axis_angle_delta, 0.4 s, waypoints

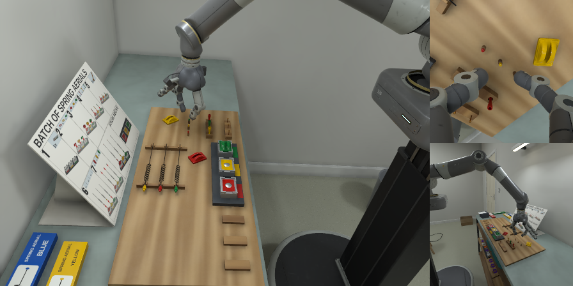R 647 -312 99, 2 -2 -100, 59 -81 3, 33, tips 0 -29 176, 30 125 157, 0 27 178, -30 125 157. Base. Camera 686 673 708, -12 -79 -60, -99 9 8

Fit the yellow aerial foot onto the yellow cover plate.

position: 3.0 -3.3 -0.4; rotation: 0.00 -0.02 1.00 30.3; gripper: 3.3; thumb: 0.0 0.0 0.0; index: 0.0 -0.1 0.0; middle: 0.0 -0.1 -0.1; ring: 0.0 0.0 0.0
base: 0.0 0.0 0.0
